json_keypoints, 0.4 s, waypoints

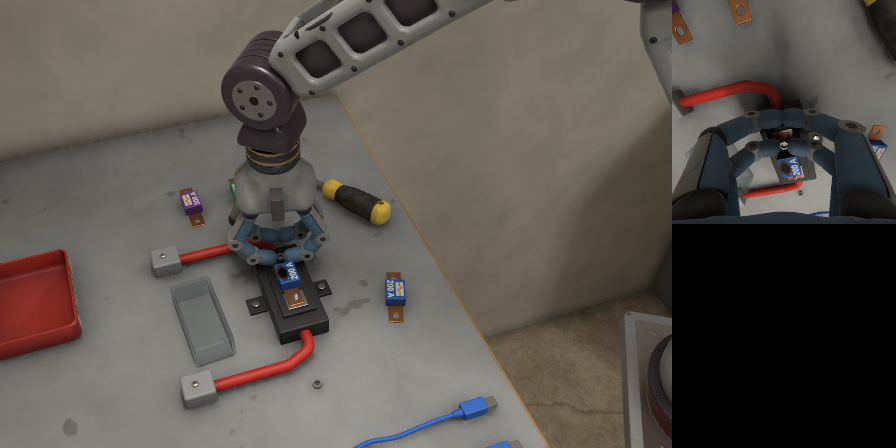R 854 -38 35, 0 0 -100, -94 -33 0, 0, tips 18 -8 130, 18 5 130, -18 11 131, -18 -12 131. Base. Camera 643 572 715, 16 -69 -70, -97 -23 0
{"arm": {"points": [853.8, -38.1, 155.4, 863.4, -34.4, 35.5, 844.5, -41.1, 35.4], "thumb": [18.3, -7.7, 130.2], "index": [18.4, 5.0, 130.3], "middle": [-18.4, 10.7, 130.8], "ring": [-18.4, -11.9, 130.6]}, "base": [0.0, 0.0, 0.000]}

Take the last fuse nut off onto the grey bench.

{"arm": {"points": [858.1, -35.8, 155.4, 866.2, -29.7, 35.4, 849.9, -41.3, 35.4], "thumb": [18.3, -6.1, 129.4], "index": [18.4, 2.5, 128.7], "middle": [-18.4, 6.3, 128.9], "ring": [-18.4, -8.7, 129.5]}, "base": [0.0, 0.2, 0.000]}
